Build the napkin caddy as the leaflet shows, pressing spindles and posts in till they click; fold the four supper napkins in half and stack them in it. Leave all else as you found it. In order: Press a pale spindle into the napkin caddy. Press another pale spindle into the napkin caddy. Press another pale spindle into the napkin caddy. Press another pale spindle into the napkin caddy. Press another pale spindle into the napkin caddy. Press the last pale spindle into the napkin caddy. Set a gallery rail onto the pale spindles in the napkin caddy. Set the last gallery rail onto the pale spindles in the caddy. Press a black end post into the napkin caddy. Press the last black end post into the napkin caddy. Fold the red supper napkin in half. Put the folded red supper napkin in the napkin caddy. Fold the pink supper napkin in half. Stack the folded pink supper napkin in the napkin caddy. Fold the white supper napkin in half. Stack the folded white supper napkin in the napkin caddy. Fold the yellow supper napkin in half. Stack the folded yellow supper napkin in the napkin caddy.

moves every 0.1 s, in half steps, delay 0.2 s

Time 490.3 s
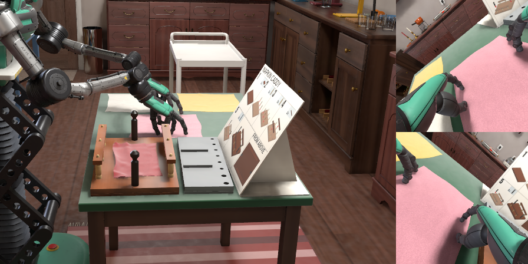C520 R473658680496600504599503510054t514537624i521582625m504631619r490538559l479537555e405603607 L468658730499600496400499490053t513462623i521419625m504369618r490462558l479463555e369596757

Lt499501501i500508501
Lt499501501i500510500
Li500511499
Li499510499
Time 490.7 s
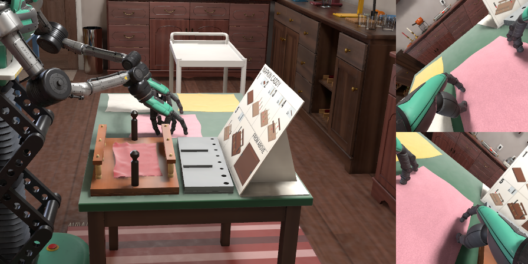C520 R473658680496600504599504510054t514537624i521582625m504631619r490538559l479537555e405603607 L468658730499600496400499490049t513462623i522428627m504369618r490462558l479463555e369596757

hold
hold
hold
Li500503499
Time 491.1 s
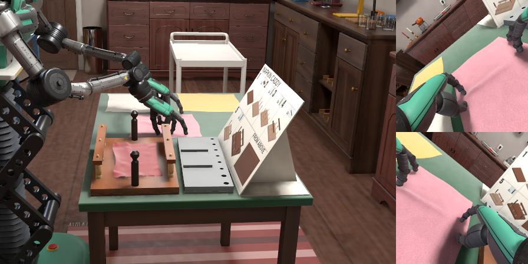C520 R473658680496600504599504510054t514537624i521582625m504631619r490538559l479537555e405603607 L468658730499600496400499490045t512462624i521435626m504369618r490462558l479463555e369596757

Ri500491500
Ri501492501
Ri501492501
Ri500491501
Ri500490500
Ri499488499
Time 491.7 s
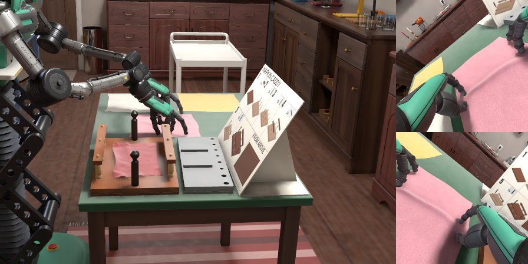C520 R473658680496600504599503510051t514537624i521575626m504631619r490538559l479537555e405603607 L468658730499600496400499490045t512462624i521436626m504369618r490462558l479463555e369596757

hold
hold
hold
hold
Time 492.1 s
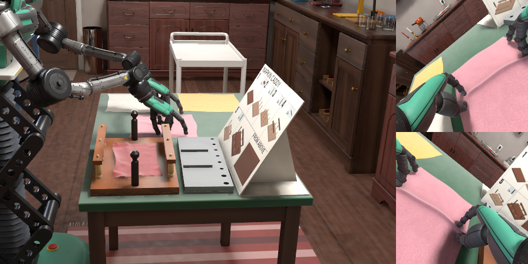C520 R473658680496600504599503510046t514537625i521565626m504631619r490538559l479537555e405603607 L468658730499600496400499490045t512462624i521436626m504369618r490462558l479463555e369596757

hold
hold
R505508502
hold
L504508503
R504508503
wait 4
Li500507500
Li500514495
Li500515495
L504508500i499512495
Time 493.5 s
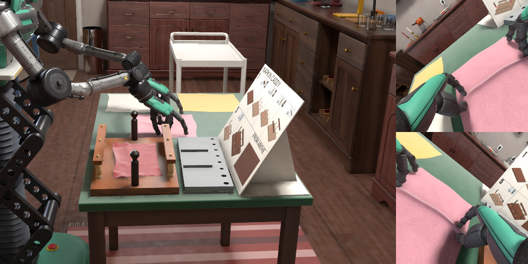C520 R473658680496600504599503510045t514537625i521563626m504631619r490538559l479537555e405603607 L468658730499600496400499490042t512462624i521442625m504369618r490462558l479463555e369596757

Lt501499499
Lt503497498
Lt504496498
Lt505494497
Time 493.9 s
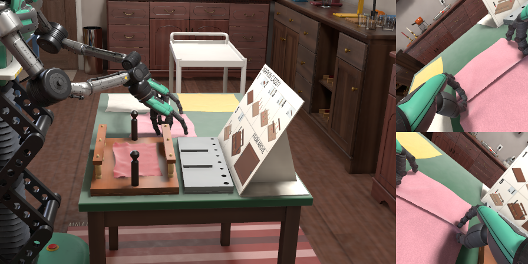C520 R473658680496600504599503510045t514537625i521563626m504631619r490538559l479537555e405603607 L468658730499600496400499490037t512462623i520452621m504369618r490462558l479463555e369596757

Lt502498500
Lt499500501
Lt499501502
hold
Ri500494500
Ri500485495 Lt499501500
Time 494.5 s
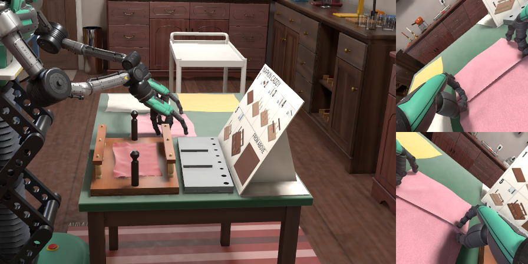C520 R473658680496600504599503510045t514537625i521563626m504631619r490538559l479537555e405603607 L468658729499600496400499490036t513462624i520452621m504369618r490462558l479463555e369596757

R503510501i500485495
Ri500489495
Ri500494497
hold
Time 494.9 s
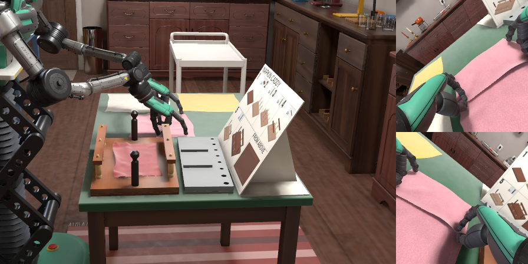C520 R473658680496600504599503510038t514538624i521551623m504631619r490538559l479537555e405603607 L468658729499600496400499490037t513462624i520452621m504369618r490462558l479463555e369596757

hold
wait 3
R504502503 L504502503
R504498503 L504498503
R505494502 L504494503i500502499
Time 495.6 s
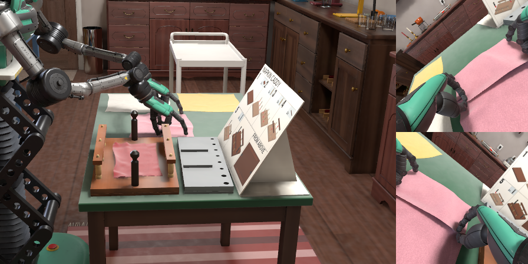C520 R473658680496600504599504510039t513536625i521549621m504631619r490538559l479537555e405603607 L468658729499600496400499490037t512463624i520453621m504369618r490462558l479463555e369596757

R505492502 L505494502
R505492502 L505494502
R505494502 L505492502
R505494502 L505492502
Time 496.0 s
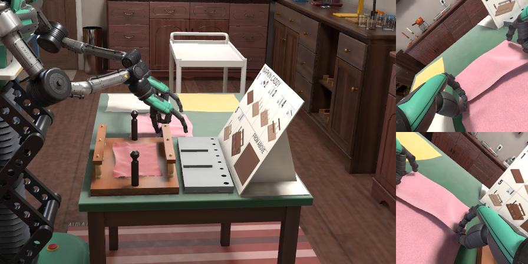C520 R473656680496600504599504510039t513536625i521548621m504631619r490538559l479537555e405603607 L468656730499600496400499490037t512463624i520453620m504369618r490462558l479463555e369596758

R504496503 L505496502
R504500503
hold
R503504501 L504504500
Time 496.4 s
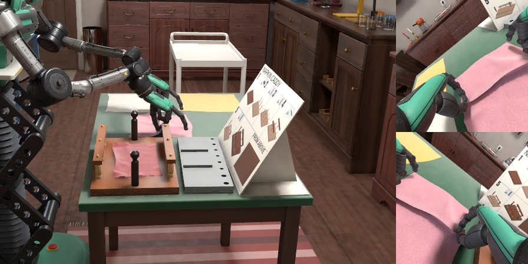C520 R473654680496600504599504510039t513536625i521548621m504631619r490538559l479537555e405603606 L468654730499600496400499490037t512463624i520453620m504369618r490462558l479463555e369595759

R503500501 L504500500
R505496502 L504494500
R505492502 L504492503
R504490503 L504492503
R503492501 L505492502
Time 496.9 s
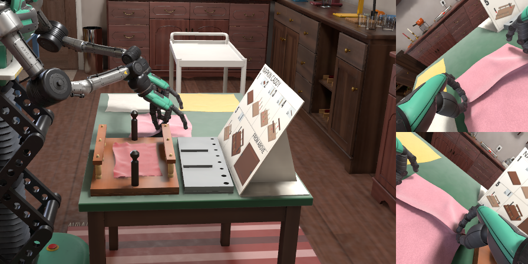C520 R473653680496600504599503510039t513536625i521548621m504631619r490538559l479537555e405603606 L468652729499600496400499490037t512463624i520454620m504369618r490462558l479463555e369595759

R505492502 L505490502
R505492502 L505490502
R505490502 L504492500
R504494503 L504496500
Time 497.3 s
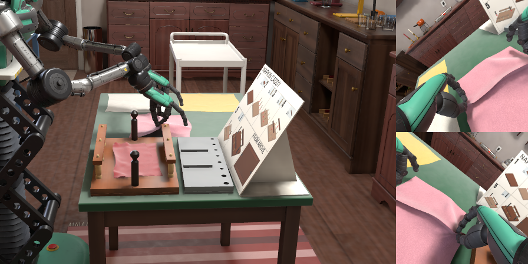C520 R473650680496600504599503510039t513536625i521548621m504631619r490538559l479537555e405603606 L468649729499600496400499490037t512463624i520454620m504369618r490462558l479463555e369594760

hold
hold
L504506503t500503500i500497502
Lt498515500i500489503
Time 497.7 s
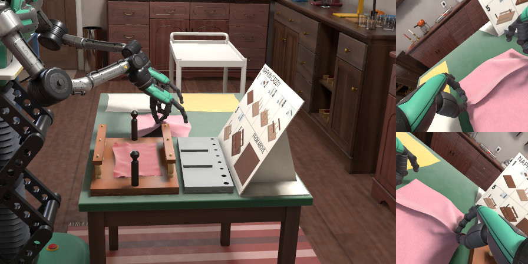C520 R473648680496600504599504510039t513536625i521548621m504631619r490538559l479537555e405603606 L468647729499600496400499490037t512463624i520454620m504369618r490462558l479463555e369594760

Li500491502
Li500491501
Li500490502
Li500489502
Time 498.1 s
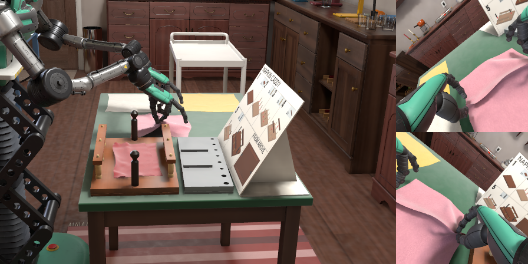C520 R473648680496600504599504510039t513536625i521548621m504631619r490538559l479537555e406603606 L468648729499600496400499490055t510476624i521444623m504369618r490462558l479463555e369594760

Li500488502
Li500489501
Li500491500
hold
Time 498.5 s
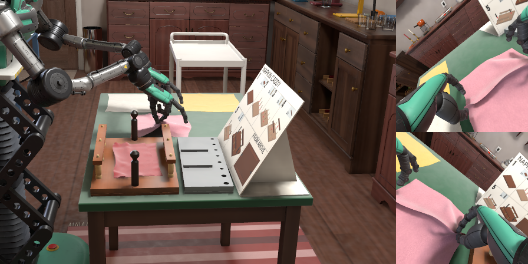C520 R473648680496600504599504510039t513536625i521548621m504631619r490538559l479537555e406603606 L468648729499600496400499490064t510478624i521429625m504369618r490462558l479463555e369594760

hold
hold
L505508502
L505510502
L504514500
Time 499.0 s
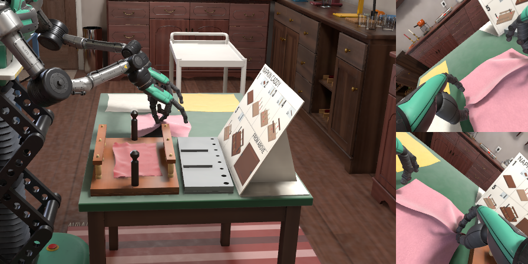C520 R473648680496600504599504510039t513536625i521548621m504631619r490538559l479537555e406603606 L468648729499600496400499490067t510479624i521424625m504369618r490462558l479463555e369594760

L504518500
L504522500
L505524502
L505524502
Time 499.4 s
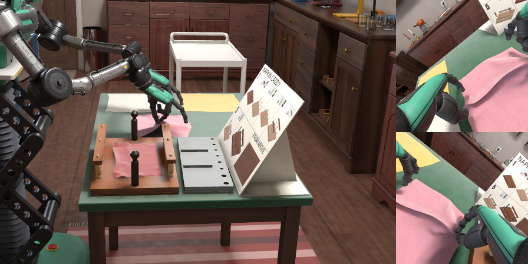C520 R473648680496600504599504510039t513536625i521548621m504631619r490538559l479537555e406603606 L468649729499600496400499490067t510479624i521424625m504369618r490462558l479463555e369594759

L504522503
L504522500
L504524500
L504522500
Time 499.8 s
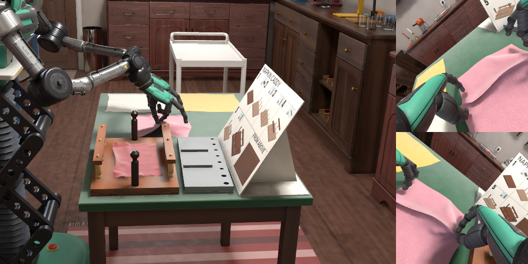C520 R473648680496600504599504510039t513536625i521548621m504631619r490538559l479537555e406603606 L468653729499600496400498490067t510479624i521424625m504369618r490462558l479463555e369595758

L504518500
L504514500
L504512503
hold
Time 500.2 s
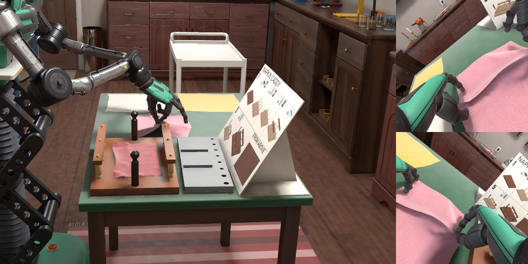C520 R473648680496600504599504510039t513536625i521548621m504631619r490538559l479537555e406603606 L468657728499600496400499490067t510479624i521424625m504369618r490462558l479463555e370597757

hold
hold
Lt501493500i500509500
Lt503482500
hold
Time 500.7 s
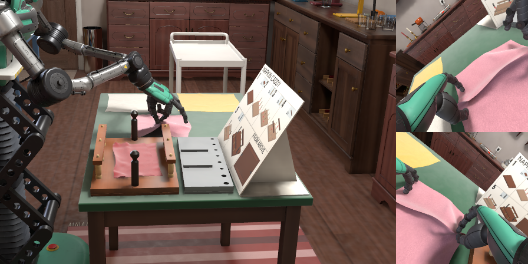C520 R473648680496600504599504510039t513536625i521548621m504631619r490538559l479537555e406603606 L468658729499600496400499490067t510479624i521424625m504369618r490462558l479463555e369597757

Lt501490500
hold
hold
hold
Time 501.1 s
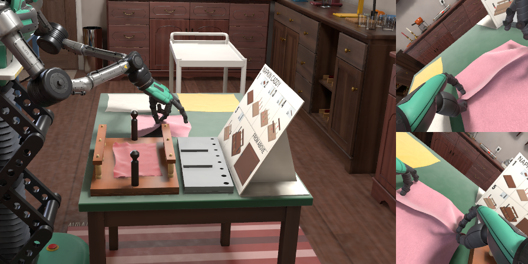C520 R473648680496600504599504510039t513536625i521548621m504631619r490538559l479537555e406603606 L468658729499600496400499490046t512462624i521432625m504369618r490462558l479463555e369597757

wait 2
Li501507500
Li501509499
Li500510499
Li499511498
Li499511497
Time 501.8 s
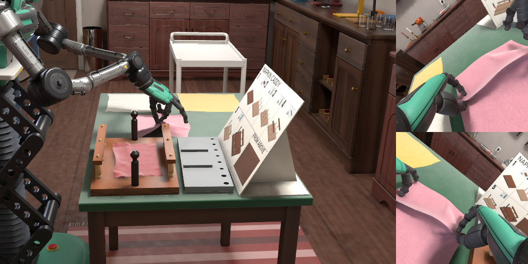C520 R473648680496600504599504510039t513536625i521548621m504631619r490538559l479537555e406603606 L468658729499600496400499490042t512462624i521440625m504369618r490462558l479463555e369597757

Li499511496
Li500507497
hold
hold
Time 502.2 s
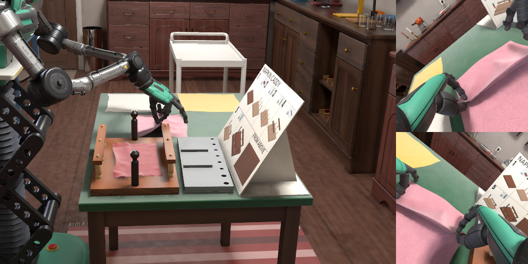C520 R473648680496600504599504510039t513536625i521548621m504631619r490538559l479537555e406603606 L468658729499600496400499490038t511463625i521450622m504369618r490462558l479463555e369597757

Li500490502
Li499491501
Li499490502
Li500489502
Li501488502
Li501490501
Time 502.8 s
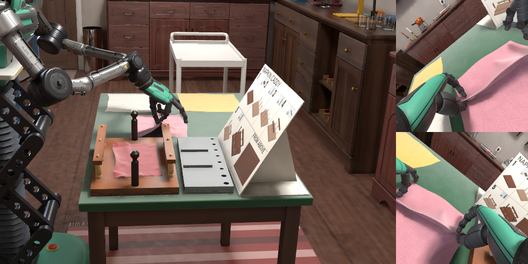C520 R473648680496600504599504510039t513536625i521548621m504631619r490538559l479537555e406603606 L468658729499600496400499490042t512462624i520440624m504369618r490462558l479463555e369597757

hold
hold
Li500499500
hold
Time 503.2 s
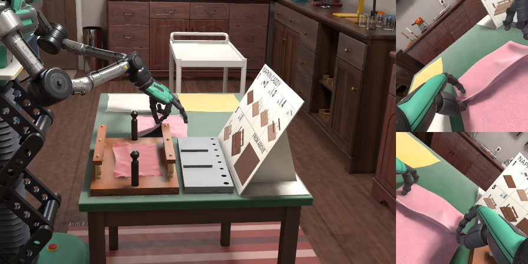C520 R473648680496600504599504510039t513536625i521548621m504631619r490538559l479537555e406603606 L468658729499600496400499490048t512462624i521429625m504369618r490462558l479463555e369597757

hold
L505502502
L507498501
hold
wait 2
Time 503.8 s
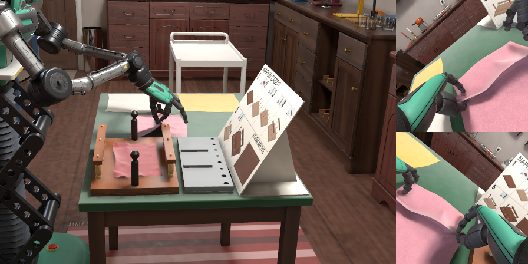C520 R473648680496600504599504510039t513536625i521548621m504631619r490538559l479537555e406603606 L468657729499600496400499490048t512462624i521428625m504369618r490462558l479463555e370596757

hold
Li500507501
Li501511499
Li500512498
Li500513496
Li499512497
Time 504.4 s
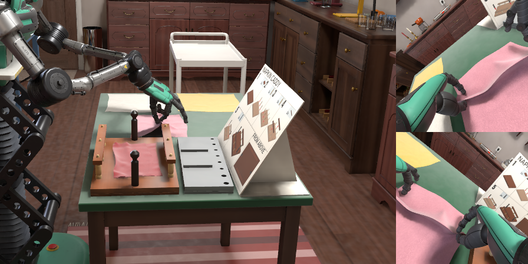C520 R473648680496600504599504510039t513536625i521548621m504631619r490538559l479537555e406603606 L468657729499600496400499490044t512462624i522436625m504369618r490462558l479463555e370596757

Li499511497
Li499509497
hold
hold
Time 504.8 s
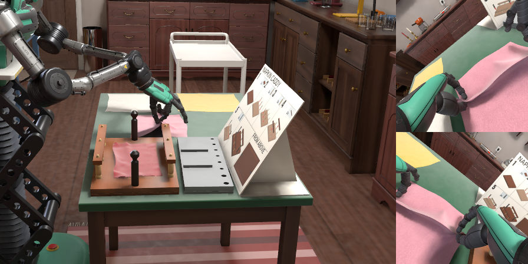C520 R473648680496600504599504510039t513536625i521548621m504631619r490538559l479537555e406603606 L468657729499600496400499490038t512462624i521449622m504369618r490462558l479463555e370596757

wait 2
L504504503
L504500503
L504496503
L504494503
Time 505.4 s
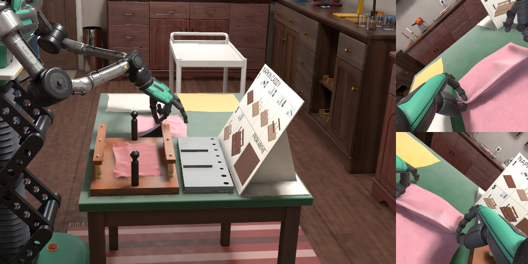C520 R473648680496600504599504510039t513536625i521548621m504631619r490538559l479537555e406603606 L468656729499600496400499490038t511464625i521452621m504369618r490462558l479463555e370596757

L505494502499500498500
L505492502
L504492503
L504492503
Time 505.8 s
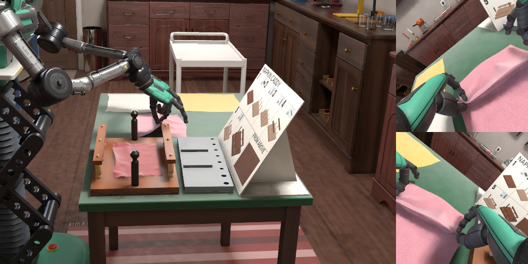C520 R473648680496600504599504510039t513536625i521548621m504631619r490538559l479537555e406603606 L468654729500600496400499490038t511464625i521452621m504369618r490462558l479463555e369596758

L504492503
L504490503
L505490502
L505492502
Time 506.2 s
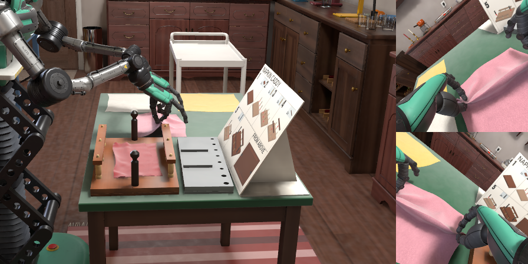C520 R473648680496600504599504510039t513536625i521548621m504631619r490538559l479537555e406603606 L468651729500600496400499490038t511464625i521452621m504369618r490462558l479463555e369595759

L504494503
L504496503
L504498503
L505500502
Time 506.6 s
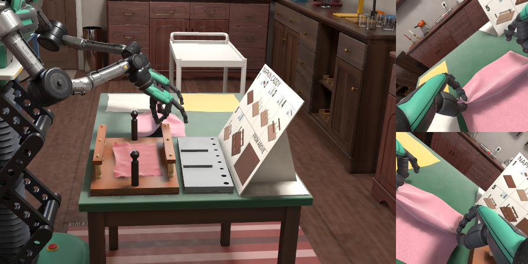C520 R473648680496600504599504510039t513536625i521548621m504631619r490538559l479537555e406603606 L468648729500600496400499490038t511464625i521452621m504369618r490462558l479463555e369594760

L504502500
hold
hold
hold
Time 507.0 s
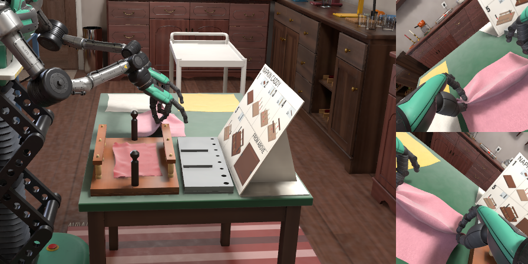C520 R473648680496600504599504510039t513536625i521548621m504631619r490538559l479537555e406603606 L468648729500600496400499490038t511464625i521452621m504369618r490462558l479463555e369594760

hold
Lm500515507
Lm500516507
Lm499516506
Lm499516504
Lm498517504
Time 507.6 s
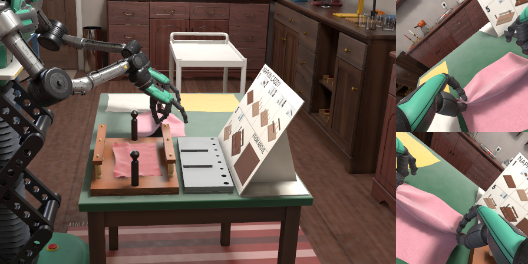C520 R473648680496600504599504510039t513536625i521548621m504631619r490538559l479537555e406603606 L468648729500600496400499490031t511464625i521452621m504383625r490462558l479463555e369594760

Lm499517503
Lm500517501
Lm501517500
Lm501516499
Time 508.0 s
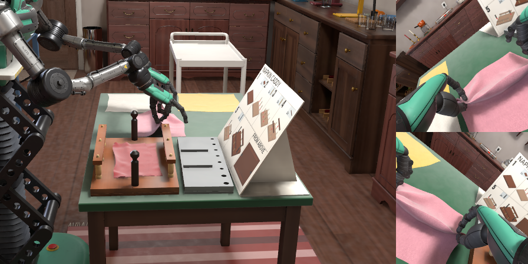C520 R473648680496600504599504510039t513536625i521548621m504631619r490538559l479537555e406603606 L468648729500600496400499490021t511464625i521452621m502403629r490462558l479463555e369594760

Lm501516498
Lm500516497
Lm500515497
Rm500491504 Lm501513497
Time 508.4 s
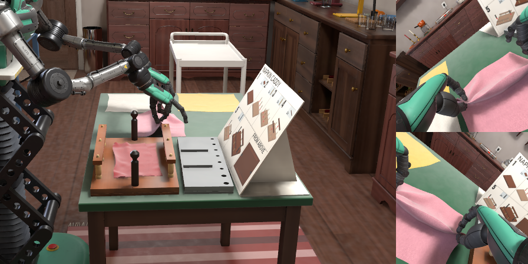C520 R473648680496600504599504510039t513536625i521548621m504631619r490538559l479537555e406603606 L468648729500600496400499490009t511464625i521452621m503428627r490462558l479463555e369594760

Rm499484507 Lm501512497
Rm499484507 Lm501512496
Rm499484505 Lm500511496
Rm498483504
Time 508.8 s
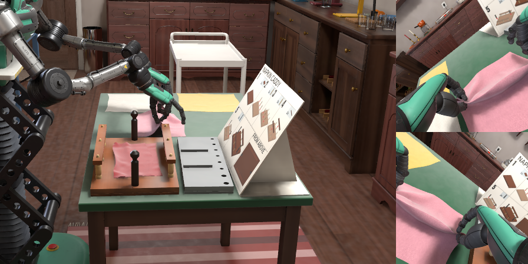C520 R473648680496600504599504510033t513536625i521548621m504619624r490538559l479537555e406603606 L468648729500600496400499490001t511464625i521452621m504442624r490462558l479463555e369594760

Rm498483503
Rm499483502
Rm501483501
Rm501484500
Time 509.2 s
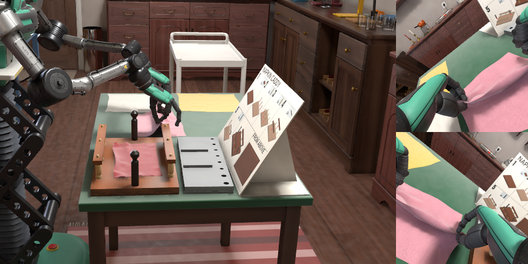C520 R473648680496600504599504510021t513536625i521548621m502596629r490538559l479537555e406603606 L468648729500600496400499490000t511464625i521452621m504449621r490462558l479463555e369594760

Rm501484498
Rm501484497
Rm501484496
Rm501486496
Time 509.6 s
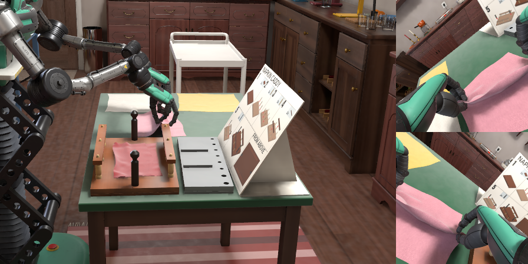C520 R473648680496600504599504510012t513536625i521548621m503577628r490538559l479537555e406603606 L468648729500600496400499490000t511464625i521452621m504449621r490462558l479463555e369594760

R504504500m501487496
R504500500m500488497 L505500502
R505494502m500489497 L505494502
R505488502m500492497 L504488503
